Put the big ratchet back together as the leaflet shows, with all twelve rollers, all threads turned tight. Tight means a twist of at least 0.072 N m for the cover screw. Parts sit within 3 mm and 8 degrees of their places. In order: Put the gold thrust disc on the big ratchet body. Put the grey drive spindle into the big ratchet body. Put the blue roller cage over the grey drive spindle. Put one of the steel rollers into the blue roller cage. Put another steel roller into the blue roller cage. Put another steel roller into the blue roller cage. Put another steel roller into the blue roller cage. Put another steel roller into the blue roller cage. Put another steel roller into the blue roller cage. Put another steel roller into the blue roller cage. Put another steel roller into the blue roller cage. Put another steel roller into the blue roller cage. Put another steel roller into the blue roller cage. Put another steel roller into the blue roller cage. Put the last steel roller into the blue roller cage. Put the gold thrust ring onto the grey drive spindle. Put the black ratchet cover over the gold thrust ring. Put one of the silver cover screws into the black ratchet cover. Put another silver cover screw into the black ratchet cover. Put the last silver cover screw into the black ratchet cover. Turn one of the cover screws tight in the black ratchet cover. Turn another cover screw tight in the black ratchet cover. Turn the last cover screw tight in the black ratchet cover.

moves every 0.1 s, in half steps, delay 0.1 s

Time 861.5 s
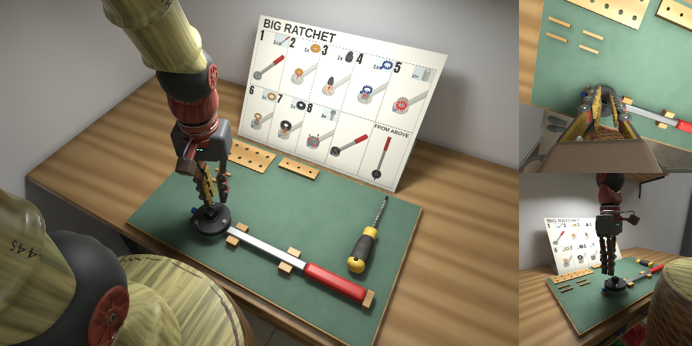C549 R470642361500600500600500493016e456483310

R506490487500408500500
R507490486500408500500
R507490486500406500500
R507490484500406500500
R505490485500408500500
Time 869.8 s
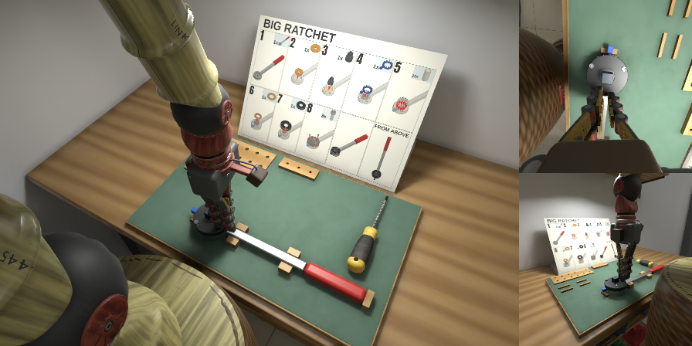C549 R475648349500600500549500587007e459484309

R499496496500532500500
hold
hold
hold
R501496497501492502500
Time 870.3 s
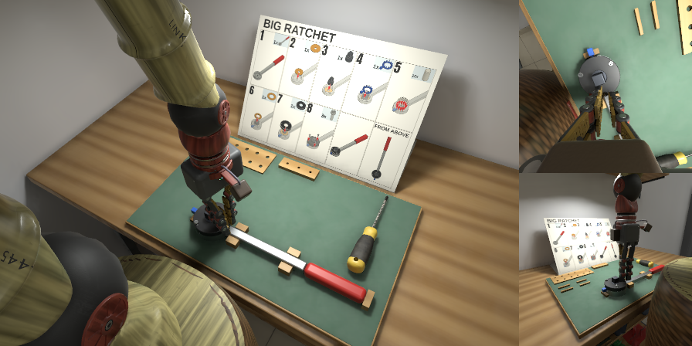C549 R475648349501600500575500566014e459484309

R502496499501452502500
R505498502500408500500
R503498503500384500500
R501498504500378500500
R501498504501378502500
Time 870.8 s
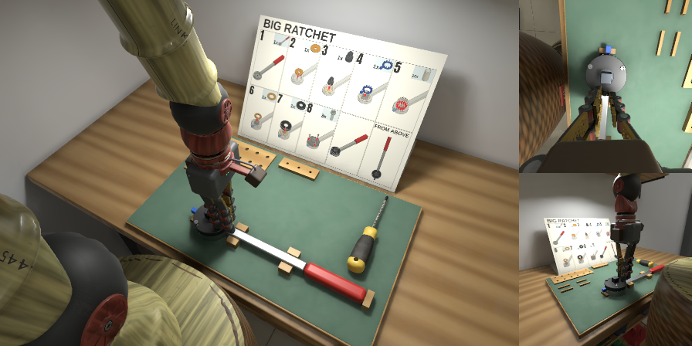C549 R475648350500600500533500594014e459484310

R500498504501376502500
R499498503500378500500
R497496503500384500486
R498496501500424500500
hold
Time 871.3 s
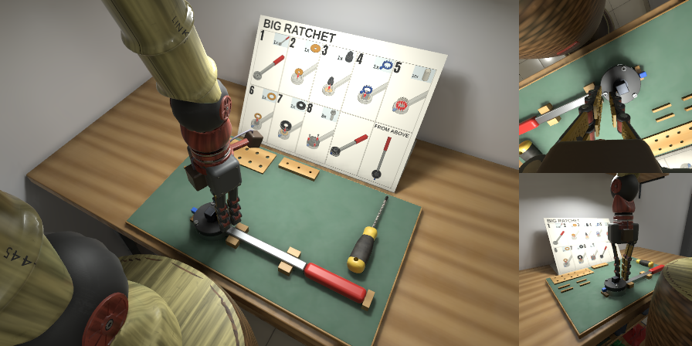C549 R475648351500600500434500576014e459484311

R501498497
hold
hold
hold
hold
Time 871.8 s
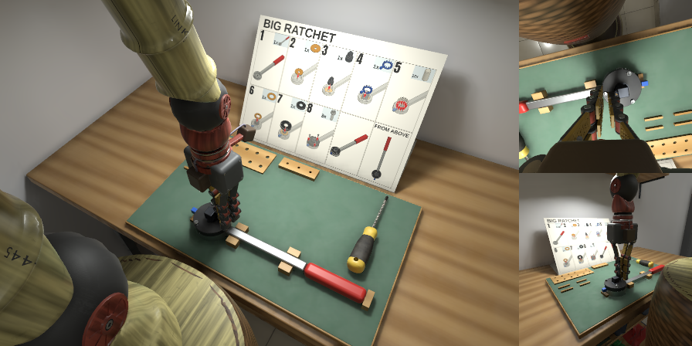C549 R475648352500600500425500566008e459484311

R501498497501506502500
R502498495500546500500
R504498494500590500500
R503498492502618499500
R503498490500622500500
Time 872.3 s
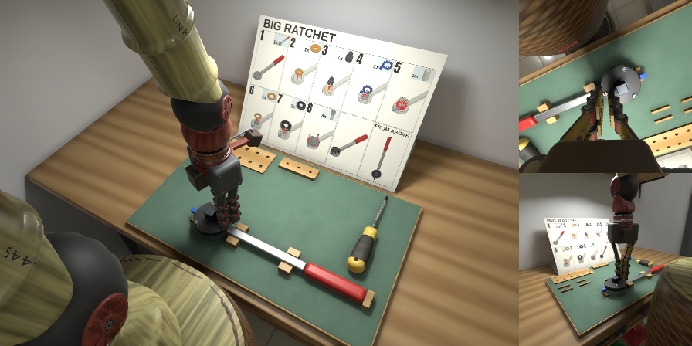C549 R475648351500600500447500585008e459484311

R501496491499622498500
R499496492499622498500
R497496493499624498500
R497496493500616500510
R498496494501576502506
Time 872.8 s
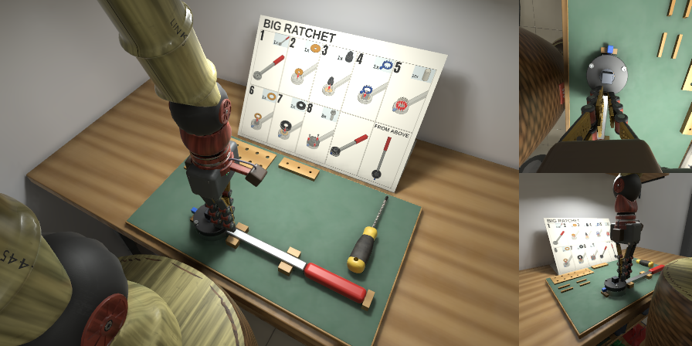C549 R475648349501600500549500587008e459484309

hold
hold
R499496498500500500500
hold
R501498497500492500500
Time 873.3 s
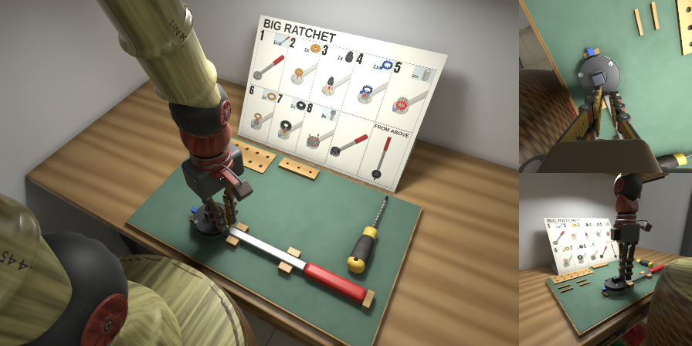C549 R475648349500600500575500566014e459484309

R504498499500452500500
R505498502500410500500
R503498503500384500500
R501498504501378502500
R500498504501376502500
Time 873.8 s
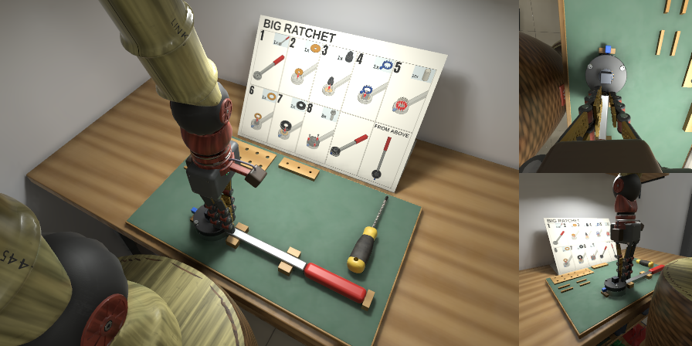C549 R475648350500600500533500594014e459484310

R500498504500376500500
R499498503500376500500
R497496503500386500486
R498496501501426502500
R500496500501468502500
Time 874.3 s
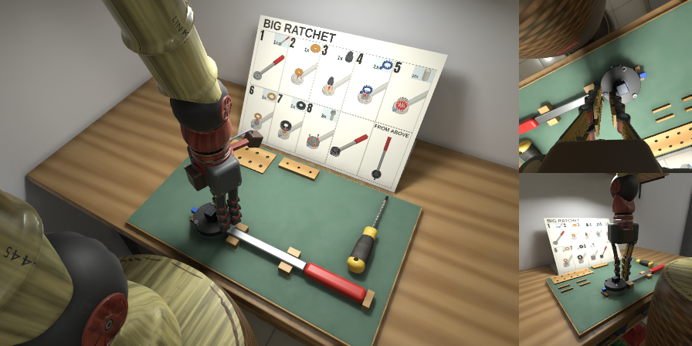C549 R475648351500600499434501576014e459484311

R501498497
hold
hold
hold
hold
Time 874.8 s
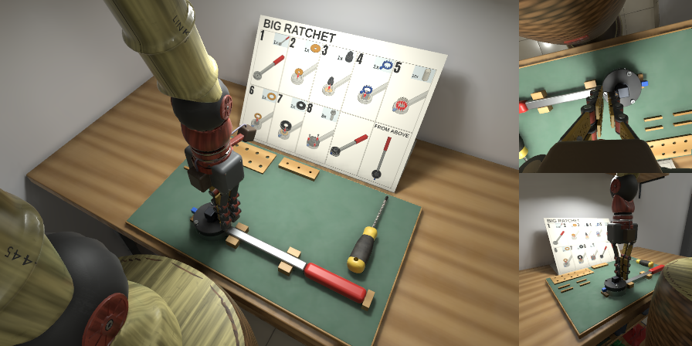C549 R475648352500600500424500565008e459484311

hold
hold
R501498497502508499500
R502498495502548499500
R504498494500590500500
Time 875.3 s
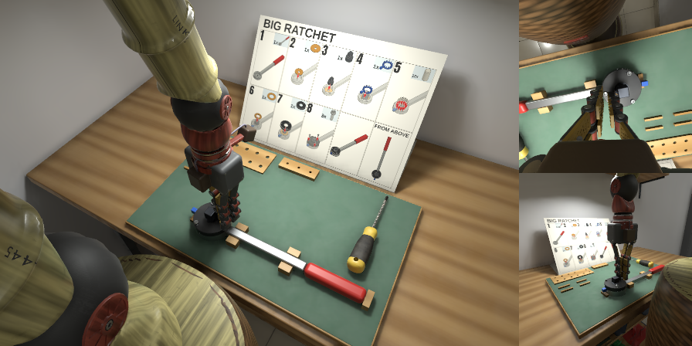C549 R475648352500600500426500567008e459484311

R503498492500616500500
R501498491499622498500
R501498491499624498500
R499498492500622500500
R497498493500622500500
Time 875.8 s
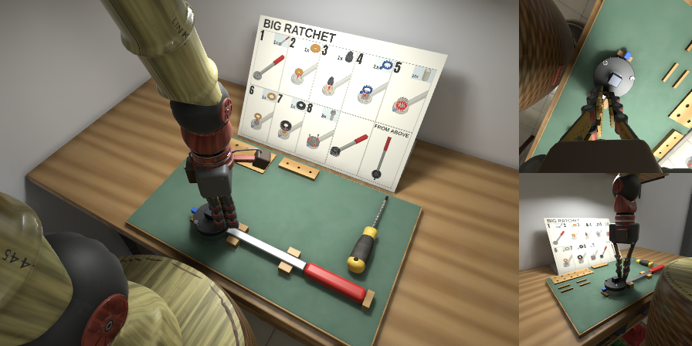C549 R475648350500600500509500600008e459484310

R497496493500614500510
R498496494500576500506
R499496496500532500500
hold
hold
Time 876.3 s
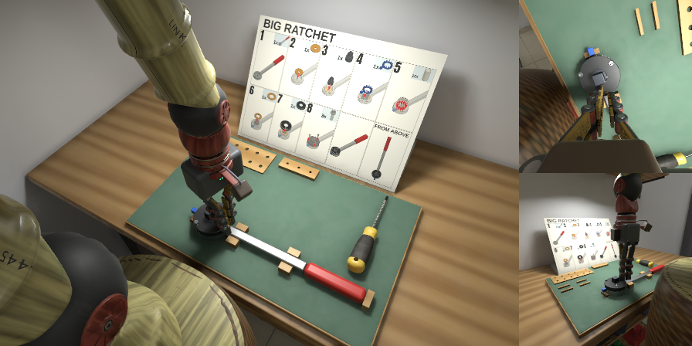C549 R475648349500600500575500566009e459484309

hold
R501498497501492502500
R503498501501452502500
R503498503500410500500
R503498503500384500500
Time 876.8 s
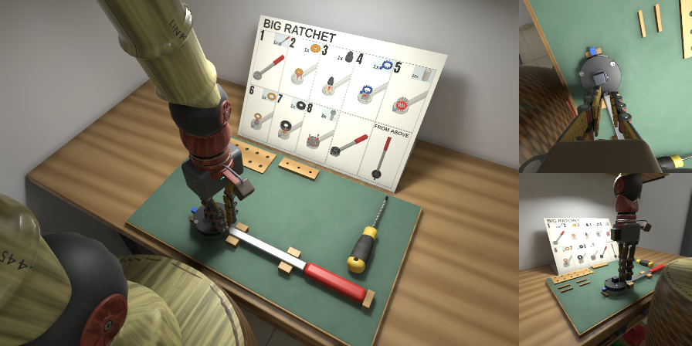C549 R475648349500600500567500574014e459484309

R503498503500378500500
R501498504501376502500
R500498504501376502500
R497498503500378500500
R497496503500386500500
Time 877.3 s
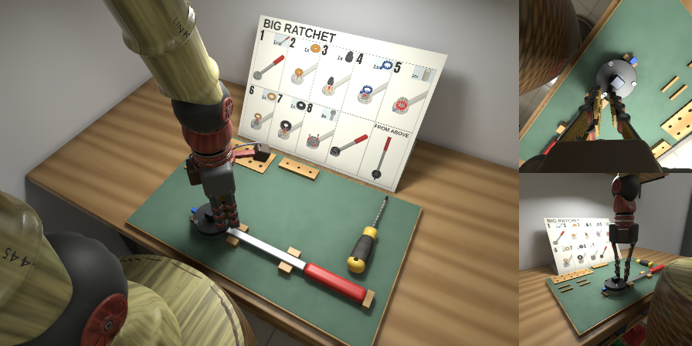C549 R475648351500600500470500595014e459484311

R498496501500424500500
hold
R501498497
R501498497503500501500
hold
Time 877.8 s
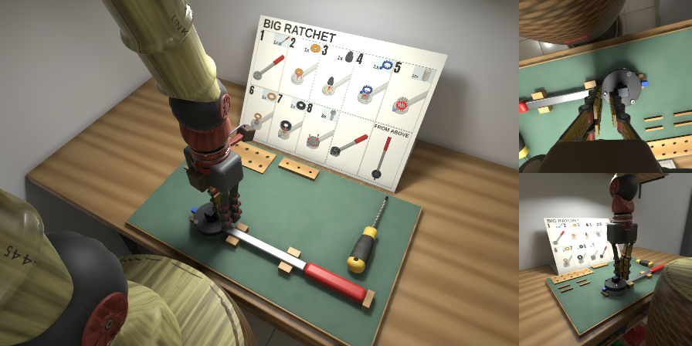C549 R474648352500600499425501566014e459484311

R501496497500500500500
hold
hold
hold
hold
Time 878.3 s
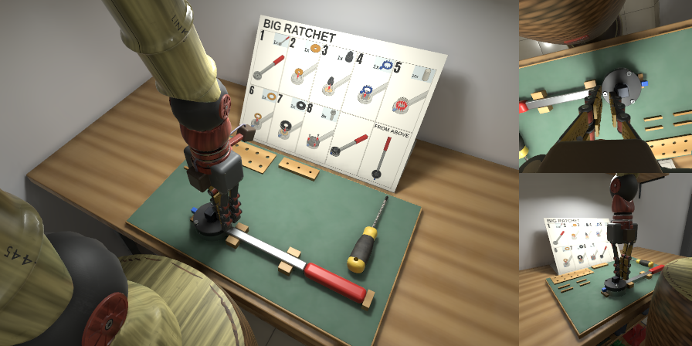C549 R475648352500600500424500566014e459484311

R500498496500500500486
hold
hold
hold
hold
hold
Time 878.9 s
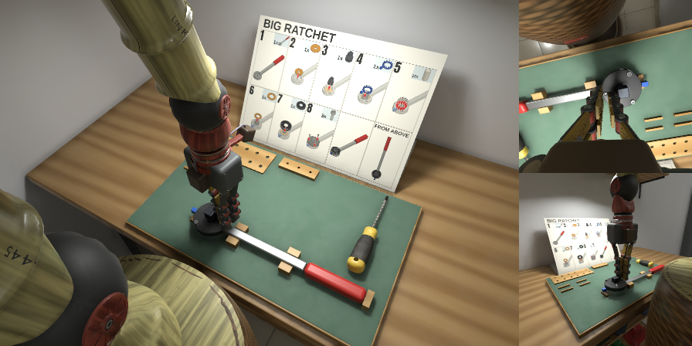C549 R474648351500600499424501566009e459484311

hold
hold
R501498497500508500500
R502498495500548500500
R504498494502592499500
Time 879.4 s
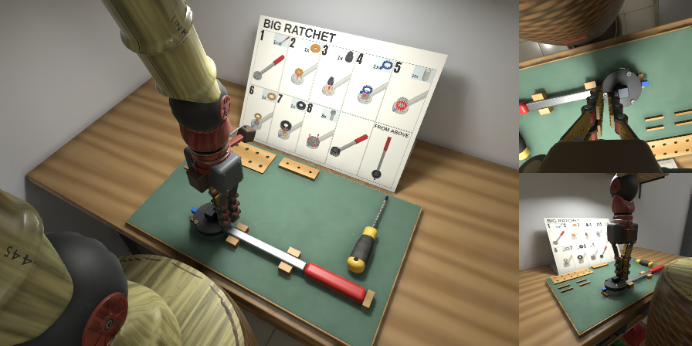C549 R474648351500600499427501569008e459484311

R503498492502616499500
R503496492500622500500
R501496491500622500500
R501496491500622500500
R499496492499622498500
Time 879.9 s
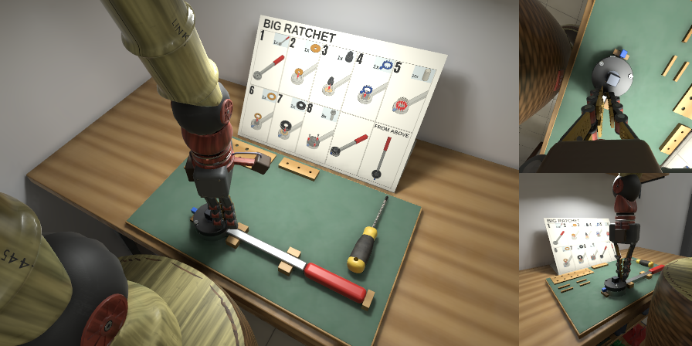C549 R475648350500600500519500598008e459484310

R497496493500616500510
R498496494500576500506
R500496496500532500500
hold
hold
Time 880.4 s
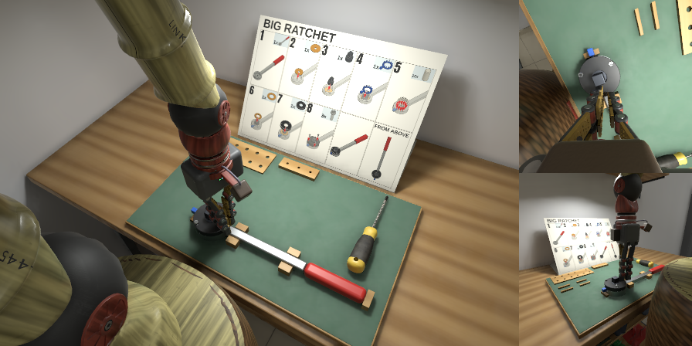C549 R474648349500600500575500566008e459484309

hold
hold
hold
hold
hold
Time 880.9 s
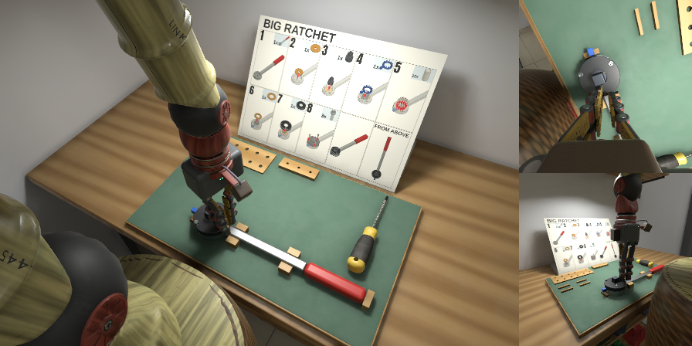C549 R475648349500600500575500566014e459484309

R499498498500492500500
R501498502500454500500
R503498503501410502500
R503498503501382502500
R503498503500378500500
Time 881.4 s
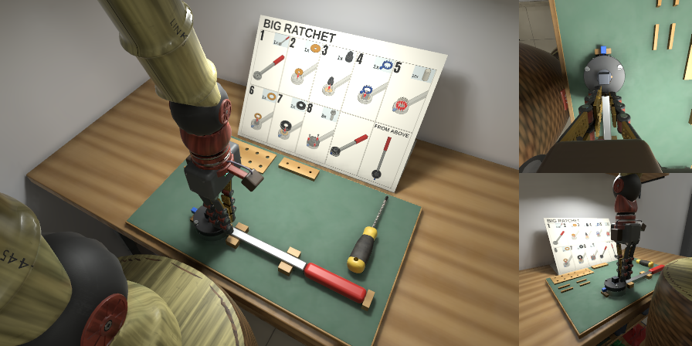C549 R475648350500600500543500590014e459484310

R501498502500376500500
R499498503500378500500
R497498503501378502500
R497498503501384502486
R498498501500424500500
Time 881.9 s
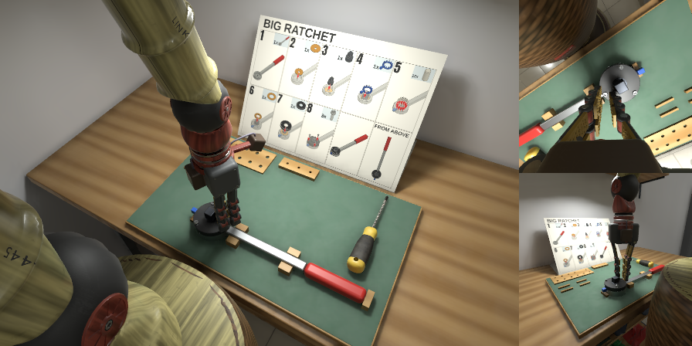C549 R475648351500600500442500581014e459484311

R499498498500468500500
hold
hold
hold
hold
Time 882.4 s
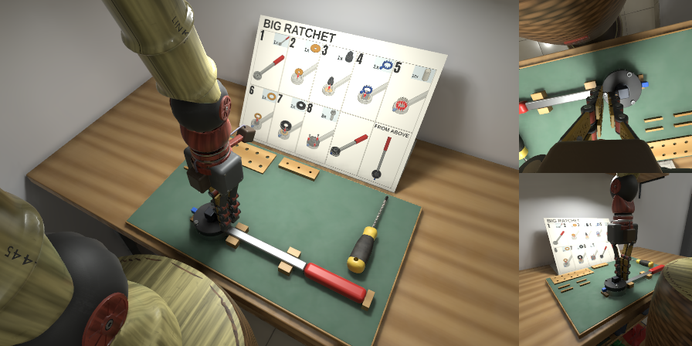C549 R474648351500600499424500565008e459484311

hold
hold
hold
R501496497502508499500
R503496497502548499500
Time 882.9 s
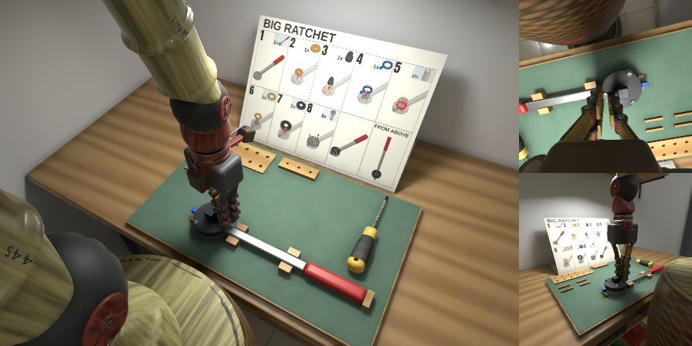C549 R474648351500600499425500566007e459484311

R504496494500592500500
R504496494500616500500
R503496492500622500500
R501496491499622498500
R501496491499622498500
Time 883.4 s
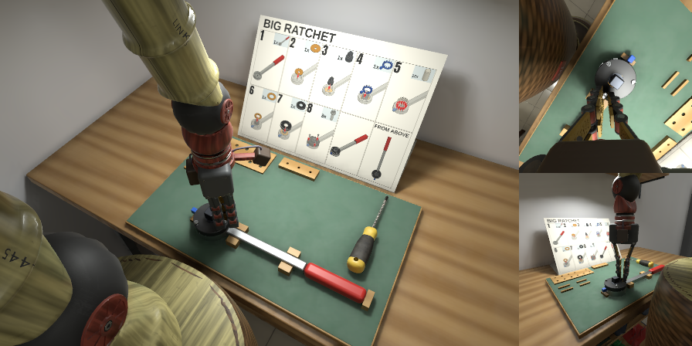C549 R475648350499600500498500600007e459484310

R499496492499622498500
R499496492500616500510
R500496494500576500506
R500496496500532500500
hold
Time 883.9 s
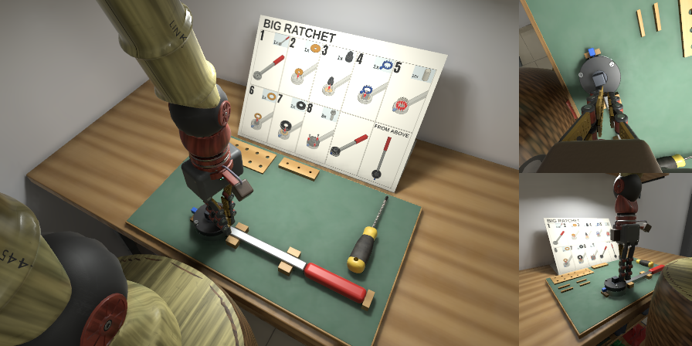C549 R474648349500600500575500567007e459484310

hold
hold
R501496497500492500500
R504496499500452500500
R504496500500408500500
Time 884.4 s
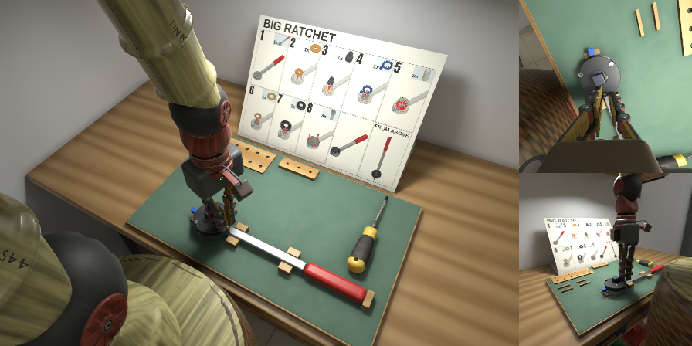C549 R475648349500600500572500569014e459484309

R503498503500382500500
R501498504500378500500
R500498504500378500500
R499498503501376502500
R497498503501376502500
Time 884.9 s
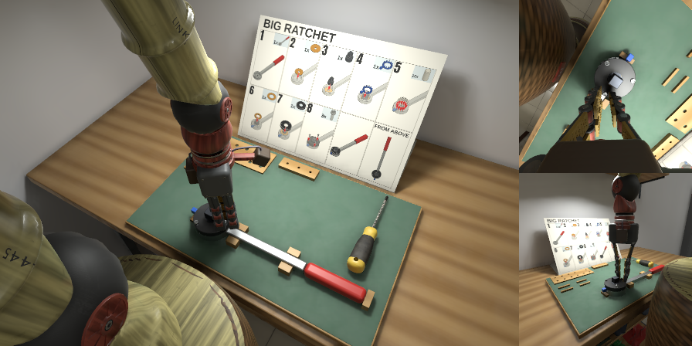C549 R475648351500600500481500598014e459484310

R497498503500386500487
R498498501500424500500
hold
hold
hold
